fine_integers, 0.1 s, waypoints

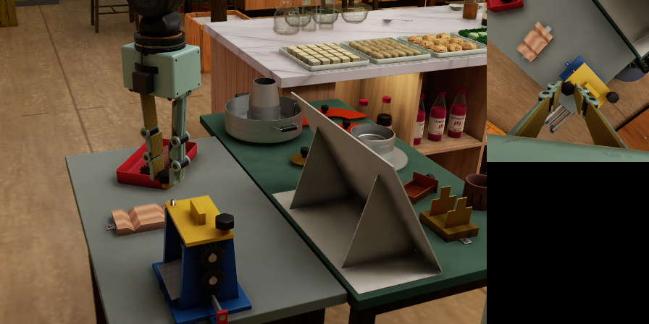R 586 -469 242, 0 0 -100, -61 79 0, 34. Base. Camera 811 558 756, -31 -85 -43, -94 34 1
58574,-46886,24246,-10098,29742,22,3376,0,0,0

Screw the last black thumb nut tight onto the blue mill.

57832,-46576,22544,-12780,28704,76,2114,39,-2,-2
